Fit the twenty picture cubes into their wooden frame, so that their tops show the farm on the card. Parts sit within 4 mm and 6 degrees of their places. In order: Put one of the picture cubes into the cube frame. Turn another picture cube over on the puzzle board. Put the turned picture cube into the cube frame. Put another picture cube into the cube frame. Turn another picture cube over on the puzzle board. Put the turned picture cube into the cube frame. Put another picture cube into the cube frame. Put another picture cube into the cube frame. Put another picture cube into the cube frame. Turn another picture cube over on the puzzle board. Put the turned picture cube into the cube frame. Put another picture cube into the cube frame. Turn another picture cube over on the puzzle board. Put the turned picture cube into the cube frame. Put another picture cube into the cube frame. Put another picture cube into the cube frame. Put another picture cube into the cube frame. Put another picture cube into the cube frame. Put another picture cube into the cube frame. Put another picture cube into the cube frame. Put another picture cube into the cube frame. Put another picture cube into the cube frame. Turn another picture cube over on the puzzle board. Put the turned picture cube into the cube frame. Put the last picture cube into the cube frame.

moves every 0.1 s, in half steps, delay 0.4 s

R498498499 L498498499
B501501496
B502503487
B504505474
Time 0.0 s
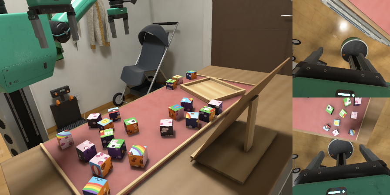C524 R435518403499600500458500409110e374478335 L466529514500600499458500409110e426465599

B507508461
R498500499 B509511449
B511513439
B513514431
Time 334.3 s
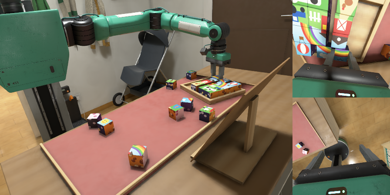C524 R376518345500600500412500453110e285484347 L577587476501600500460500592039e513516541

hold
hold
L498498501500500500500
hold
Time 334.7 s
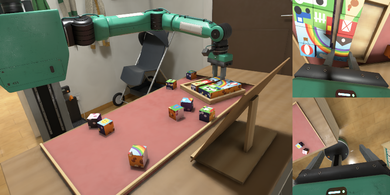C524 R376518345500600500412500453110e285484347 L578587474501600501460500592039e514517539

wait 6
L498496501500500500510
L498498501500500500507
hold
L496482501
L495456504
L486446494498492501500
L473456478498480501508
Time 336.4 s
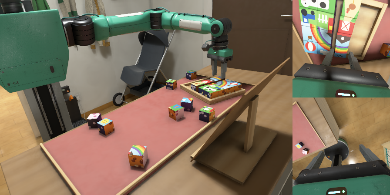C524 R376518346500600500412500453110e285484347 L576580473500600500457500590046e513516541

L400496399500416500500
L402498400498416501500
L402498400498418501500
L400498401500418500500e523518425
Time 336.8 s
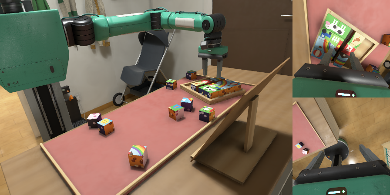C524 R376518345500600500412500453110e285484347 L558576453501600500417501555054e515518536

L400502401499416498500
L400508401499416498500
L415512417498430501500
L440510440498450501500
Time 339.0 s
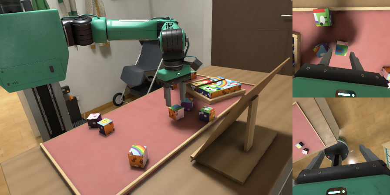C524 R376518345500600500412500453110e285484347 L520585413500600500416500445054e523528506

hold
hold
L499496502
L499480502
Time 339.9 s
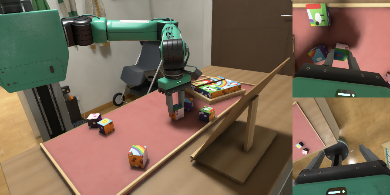C524 R376518345500600500412500453110e285484347 L520585413500600500416500445039e523528506

L534474578500450500500
L547482610500430500500
L551488627500420500500
L552494629500418500500
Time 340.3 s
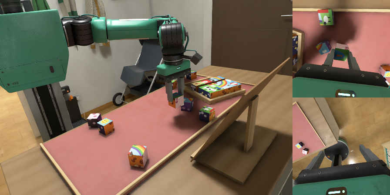C524 R376518345500600500412500453110e285484347 L521575416500600500420500441039e522525510

L553496624500418500500
L552498623500420500500
L553502624500420500500
L550508621502422499500e453474577
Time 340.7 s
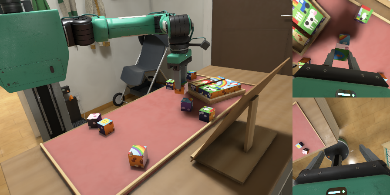C524 R376518346500600500412500453110e285484347 L531572438500600500458500409039e517518533

L539508595502440499500
L525506560499462498500
L510504528501482498500
L503500510502494499500
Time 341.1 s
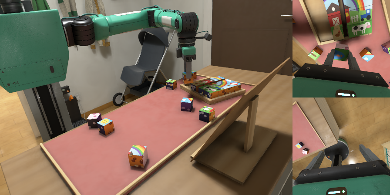C524 R376518345500600500412500453110e285484347 L542573464500600500516500401039e506511552

hold
hold
L494518502
L492538502
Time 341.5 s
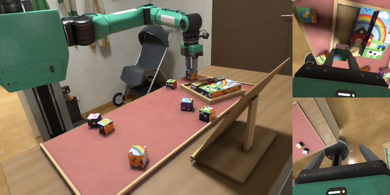C524 R376518345500600500412500453110e285484347 L547575476500600501540501408039e503510556

L493548504
L496544501
L496534493
L494520485
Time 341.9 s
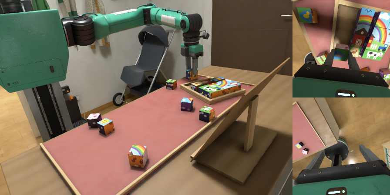C524 R376518346500600500412500453110e285484347 L546577476500600501540501408039e503510556

L497508482
L500502484
L501500487
L500502494500500500510
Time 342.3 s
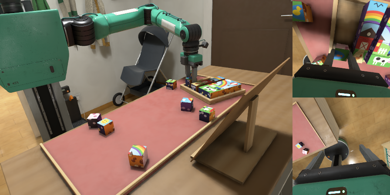C524 R376518346500600500412500453110e285484347 L546586475500600501540501408039e505510554

L498500499500500500507
hold
hold
hold
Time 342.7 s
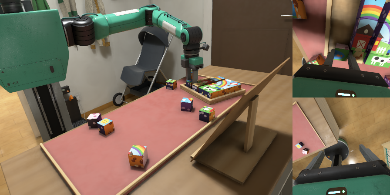C524 R376518345500600500412500453110e285484347 L546587472500600501540501408041e506511552

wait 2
L499470502
L498446501
L495444483499496498500
L496460455498492499508
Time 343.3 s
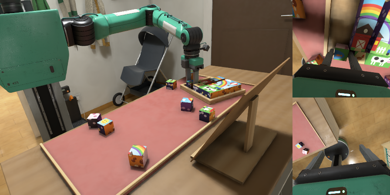C524 R376518345500600500412500453110e285484347 L546588472500600501540501408046e506511552

L498474416498486501500
L499482382500480500500
L496490364502478499500
L493494361499476498500
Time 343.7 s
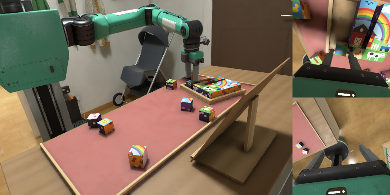C524 R376518346500600500412500453110e285484347 L546579469500600500541500409046e507512551

L494496365499476498500e541534377
L494496365499476498500e533526371
L494502365499478498500
L493510369499478498500
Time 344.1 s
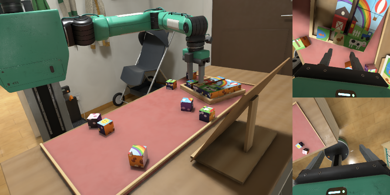C524 R376518345499600500412500453110e285484347 L546576441499600501556501417054e518520529

L495512400499484498500
L497510437498490499500
L498506471498494499500
hold
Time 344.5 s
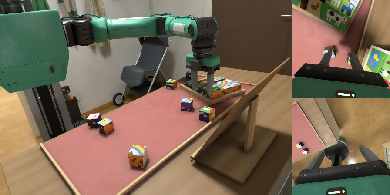C524 R376518345500600500412500453110e285484347 L546577417499600501567501426054e523525503

hold
hold
L498516501
L498534499500502500500
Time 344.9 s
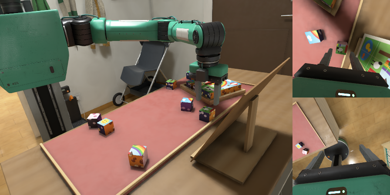C524 R376518346500600500412500453110e285484347 L546579404500600500573500431054e523527494

L496542499
L498536501
L499526502
L498514501499500498481
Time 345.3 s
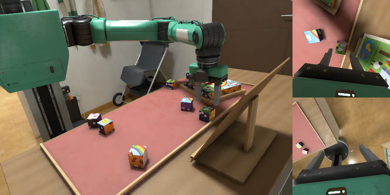C524 R376518345500600500412500453110e285484347 L546581404500600500572500431054e523529494

hold
L496500501
hold
L499494502
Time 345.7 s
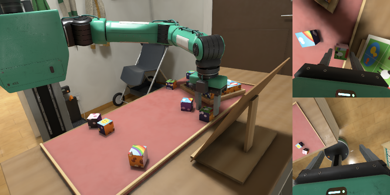C524 R376518345500600500412500453110e285484347 L546589404500600500572500431053e523531494

L498478501
L498458501
L498440501
L499434504e503476495
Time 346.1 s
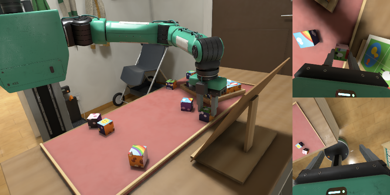C524 R376518345500600500412500453110e285484347 L546589404500600500572500431039e523531494

L501444520500502500500
L503460543500506500500
L509474578500512500500
L514480610501516502500
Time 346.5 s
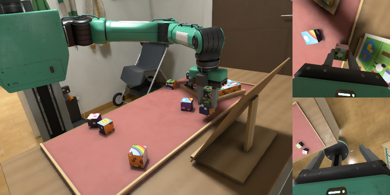C524 R376518345500600500412500453110e285484347 L546579404500600500572500431039e523527494

L516488628501518502500
L515494631501520502500
L516498626501520502500
L515496624501518502500
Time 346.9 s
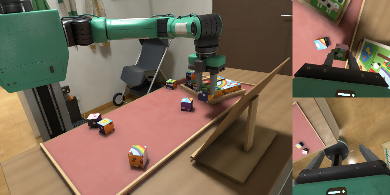C524 R376518345500600500412500453110e285484347 L548573419500600500566500425039e523524508

L516496626500518500500
L515498629500518500500
L514502627502518499500
L514508620502518501500e456478574
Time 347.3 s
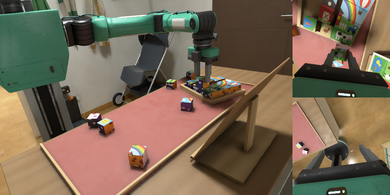C524 R376518345500600500412500453110e285484347 L552572449500600500554500416039e517519532

L511508592501514502500
L507506562500510500500
L502504531
hold
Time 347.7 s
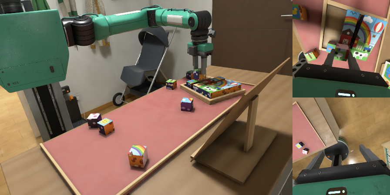C524 R376518346500600500412500453110e285484347 L554573472500600500544500410039e507512551

hold
hold
L496518501
L494540502
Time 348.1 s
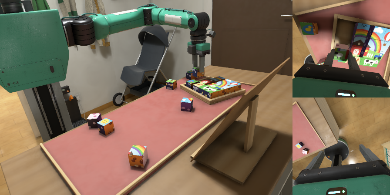C524 R376518345500600500412500453110e285484347 L556575480500600500540500408039e503511556

L496550501
L496546499
L494532493
L494518487
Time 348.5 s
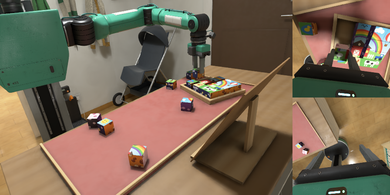C524 R376518346500600500412500453110e285484347 L555580480500600500540500408039e504510555

L497506482
L501502481
L501500487
L499502496500500500510
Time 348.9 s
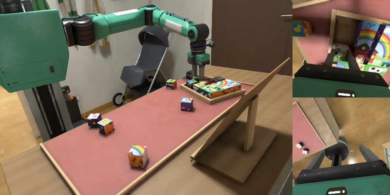C524 R376518345500600500412500453110e285484347 L555586478500600500540500408039e505511554

L498500499498500501507
hold
L498498501500500500500
hold
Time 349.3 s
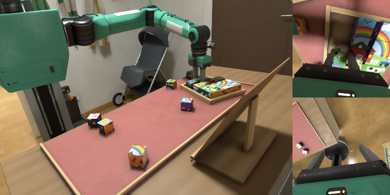C524 R376518345500600500412500453110e285484347 L556587476500600501540500408043e506512552

hold
L497470503
L496446501
L488446487500502500500
L475464463500506500508
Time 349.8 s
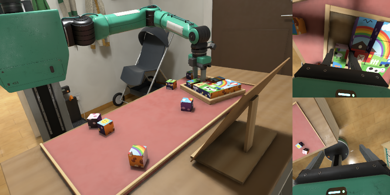C524 R376518345500600500412500453110e285484347 L556588476500600500540500408046e507512551

L455476427500514500500
L440482400500518500500
L430486387500520500500
L429488385500520500500
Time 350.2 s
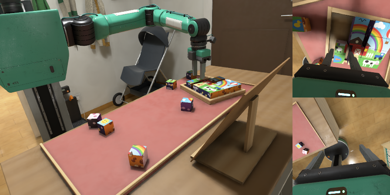C524 R376518346500600500412500453110e285484347 L552578471500600500537500407054e507512551

L429492385500520500500
L429496385500520500500
L429498385498520501500e534526397
L429498385498520499500e528522391
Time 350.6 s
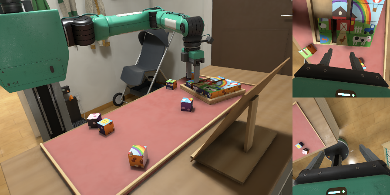C524 R376518345500600500412500453110e285484347 L539576447500600501523501403054e514517538

L431496386499518498500e523520386
L429498385500520500500
L429496385498520501500
L429496385498520501500
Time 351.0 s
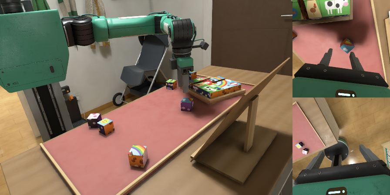C524 R376518345500600500412500453110e285484347 L525576423500600500509500400054e521522518

L430498387500520500500
L430498387500520500500
L430500387498520499500e476508374
L429504385498520499500e468502374
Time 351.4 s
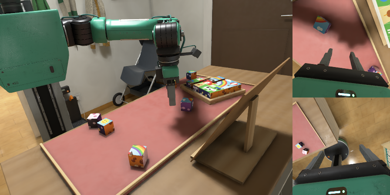C524 R376518345500600500412500453110e285484347 L510576398500600500495500400054e523527493

L431508386500520500500
L433510390500518500500
L448510417498514501500
L467506447498510499500
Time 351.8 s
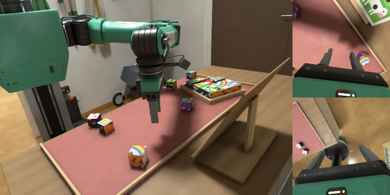C524 R376518345500600500412500453110e285484347 L496577374500600500480500402054e519529466

L485502477
hold
L501498502
hold
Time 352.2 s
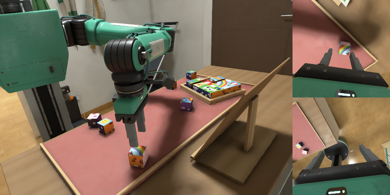C524 R376518345500600500412500453110e285484347 L487579357500600501471501404054e511530448

L501502502
L499518504
L499534504
L499542504
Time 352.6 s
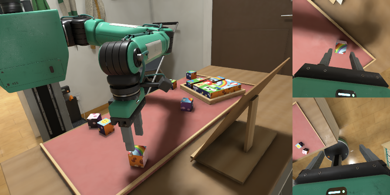C524 R376518345500600500412500453110e285484347 L487579357500600500471500404054e510530446

L499538502
L499526502
L499514502500500500481
L501504502
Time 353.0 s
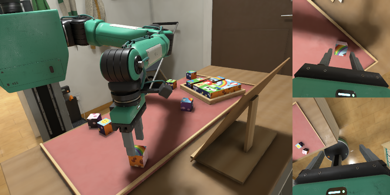C524 R376518345500600500412500453110e285484347 L487586357500600500471500404054e510533447

hold
L501500502
L501498502
L501480502e502484499
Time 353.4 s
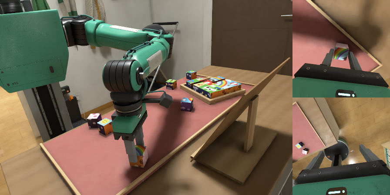C524 R376518345500600500412500453110e285484347 L487589357500600500471500404039e509535447

L501460502
L499440502
L499434504
L509444518500496500500
L523464539500494500500
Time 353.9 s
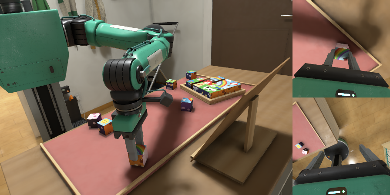C524 R376518345500600500412500453110e285484347 L487585357500600500471500404039e510533447

L544480571500490500500
L560484598500484500500
L569488614501482502500e543490611
L570490613501482502500
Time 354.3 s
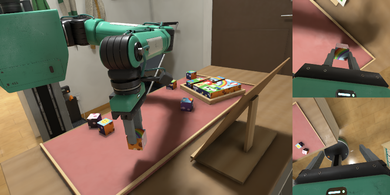C524 R376518345500600500412500453110e285484347 L490574363500600500474500403039e512529451

L570494613500482500500
L569496614500482500500
L569498614502482499500
L569498614502482501500
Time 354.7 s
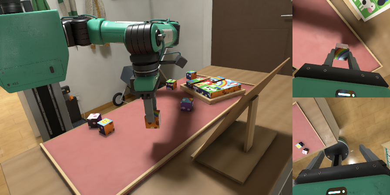C524 R376518346500600500412500453110e285485347 L502572383500600500485500401039e521527473

L567498610500482500500e497480611
L570498611500482500500
L568498612502482499500
L568498612502482499500
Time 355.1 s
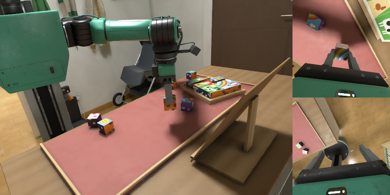C524 R376518345500600500412500453110e285485347 L519572409500600500500500400039e523526498

L568498612500482500500
L569496614500482500500
L568496612500482500500
L568498612502482499500
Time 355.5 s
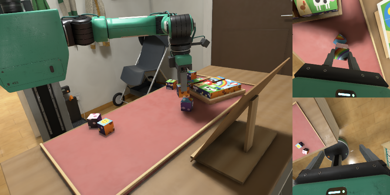C524 R376518345500600500412500453110e285484347 L533572433500600500513500401039e520521522

L568500612502482499500
L566504613500482500500
L568506612500482500500e469488554
L565506607500484500500
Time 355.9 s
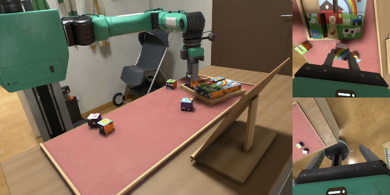C524 R376518346500600500412500453110e285484347 L548572456500600500525500403039e513516540

L549504582500488500500
L532504556501492498500
L514500527501496498500
hold
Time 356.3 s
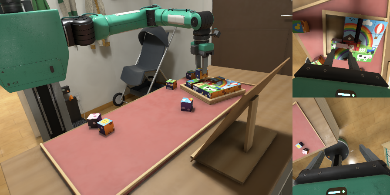C524 R376518346500600500412500453110e285484347 L560574476499600499536500407039e506512552

hold
hold
hold
hold
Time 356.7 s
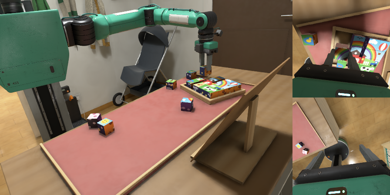C524 R376518345500600500412500453110e285484347 L565574484500600500539500408039e505511554

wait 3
L496518499
L494538500
L494550502
L496546499
L496532493
L494520487
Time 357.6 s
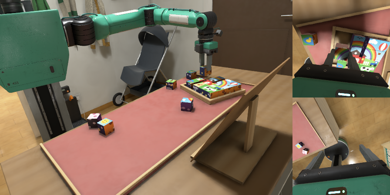C524 R376518345500600500412500453110e285484347 L564578484500600500539500408039e505511554

L497508482
L499502482
L501500487
L498500494500500500510
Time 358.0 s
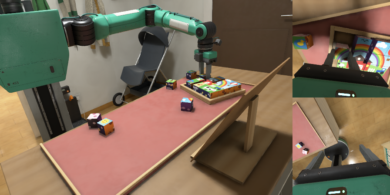C524 R376518345500600500412500453110e285484347 L564586482500600500539500408039e506512552

L498502499498500501507
hold
L498498501
hold
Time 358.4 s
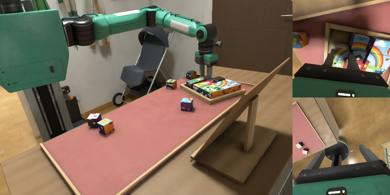C524 R376518346500600500412500453110e285484347 L564587480500600500540500408039e507512550

hold
hold
L499470502
L496446501
L486444487500506500500
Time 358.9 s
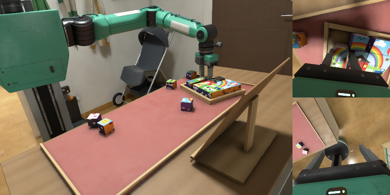C524 R376518345500600500412500453110e285484347 L564587479500600499540499408046e507512550

L474460466502516499508
L457472435502530499500
L442480408500542500500
L432488394500546500500
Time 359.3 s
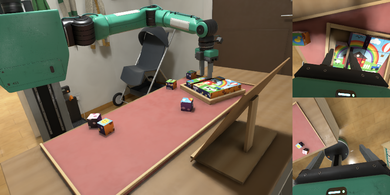C524 R376518346500600500412500453110e285484347 L563580479500600499538499408046e507512551

L429494393500548500500
L429496393501548502500
L432498396501548502500
L432504394500548500500e534522418
